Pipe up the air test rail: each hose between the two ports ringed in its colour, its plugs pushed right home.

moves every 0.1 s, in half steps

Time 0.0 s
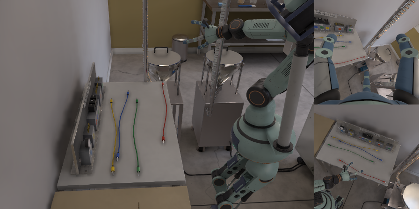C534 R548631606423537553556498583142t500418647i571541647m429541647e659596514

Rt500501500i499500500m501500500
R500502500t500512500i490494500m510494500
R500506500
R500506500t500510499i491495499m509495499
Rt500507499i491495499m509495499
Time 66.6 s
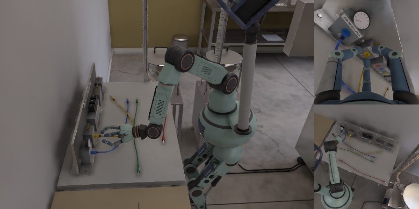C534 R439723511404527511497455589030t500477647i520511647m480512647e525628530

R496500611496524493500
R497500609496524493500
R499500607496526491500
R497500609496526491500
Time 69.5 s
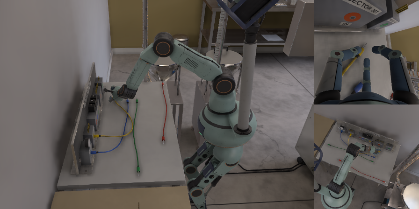C534 R433738626454555570558458570030t500477647i520511647m480512647e509632579

R492524510
R498524502
R500522502
R500514500
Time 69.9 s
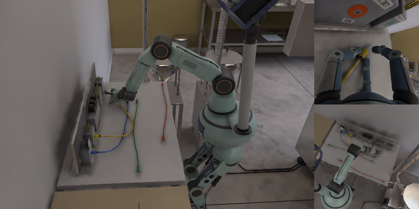C534 R432743628454554570558458570030t500477646i520511647m480512647e506636579

hold
Rm500499500
Rt500498501
Rt500497501
hold
Rt500508501i491495500m508494500
Rt500512501m508494501
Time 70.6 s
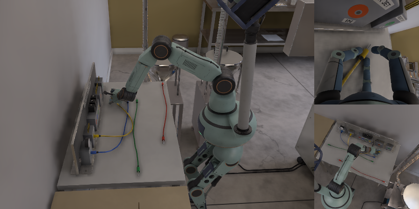C534 R432744628454554570558458570021t500482647i517509647m484510647e506636579

Ri491495500
Rt500507500
Rt500506500m502496499
Rm502495499
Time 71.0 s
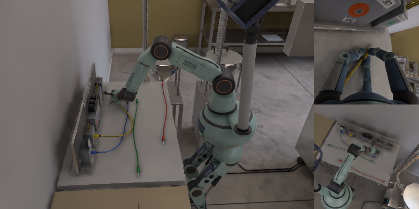C534 R432744628454554570558458570012t500488649i510506647m486510649e506637579

Rm503494498
hold
hold
hold
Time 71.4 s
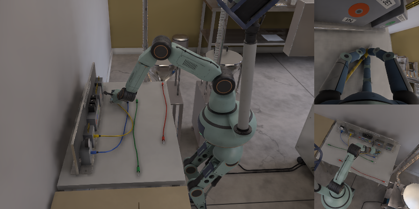C534 R432744628454554570558458570011t500488650i510506647m486510649e506636579

R500494500
R500486500
R500474500
R500470500
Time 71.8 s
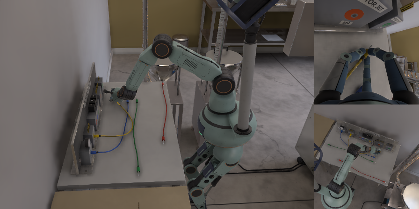C534 R432740628454554570558458570012t500488650i510506647m485510649e507634579

R500478500
hold
R498498500
hold
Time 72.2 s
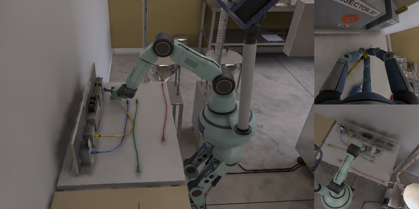C534 R432738628454554570558458570012t500488650i510506647m485510649e508632579

hold
hold
R502492491500492500500
R504484481500482498500
R508478470499472496500
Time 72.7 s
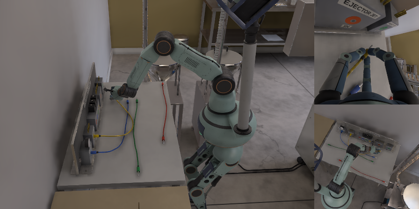C534 R432737626450555567553458574012t500488650i510506647m485510649e510630579

R508478463497466497500
R509482457497464497500
R513488454497464497500
R514494452497464497500
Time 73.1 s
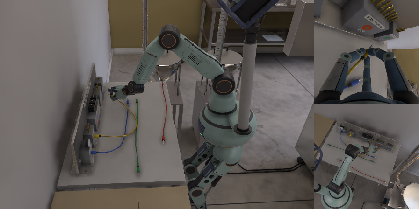C534 R433733616436557551531458585012t500488650i510506647m485510649e516621579

R512494452498464498500
R512494450498462498500
R512496450497462497500
R510498453499462496500
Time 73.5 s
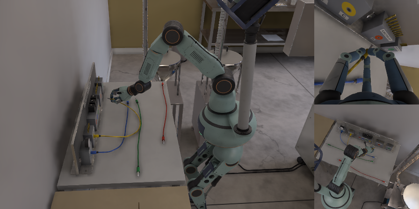C534 R436732605425559531505459591012t500488650i510506647m485510649e520617580

R506498454499462496500
R498498453497462497500
R490500455497462497500
R483502459497464497500
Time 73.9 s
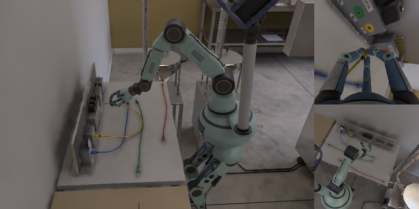C534 R436731594421561509479459589012t500488650i510506647m485510649e522615582

R476504464497466497500
R477506478498474498500
R482506492500482498500
R489504498500490500500
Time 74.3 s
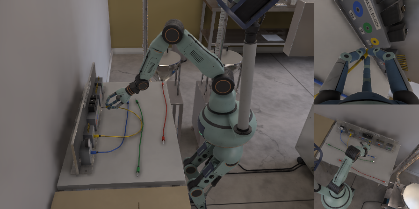C534 R431733588422563493461461584012t500488650i510506647m485510649e520617584

R494502499500494500500
hold
hold
hold
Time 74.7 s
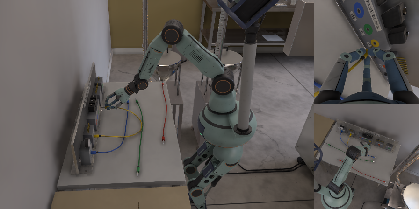C534 R430733588423563491459461582012t500488650i510506647m485510649e520618585

hold
R500500500499500504500
R498498498499498506500
R491498498
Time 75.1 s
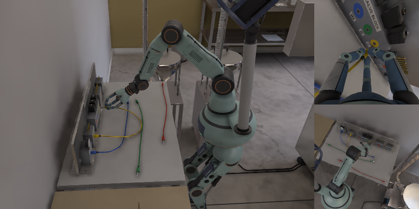C534 R430733588421561491460460582012t500488650i510506647m485510649e519618585

R487500499500498502500
R487500499
R485500499
R485500499
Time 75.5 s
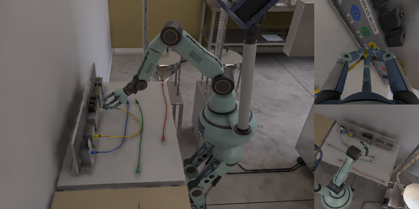C534 R427733588421560490459460582012t500488650i510506647m485510649e518619585

R487500499
R492500500
R496500499
hold
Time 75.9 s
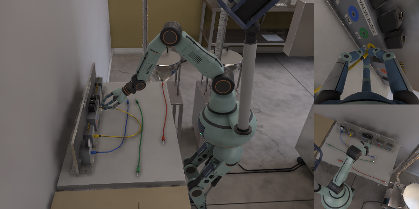C534 R426733588421560490459460582012t500488650i510506647m484509649e518620585

hold
R496500501
hold
hold
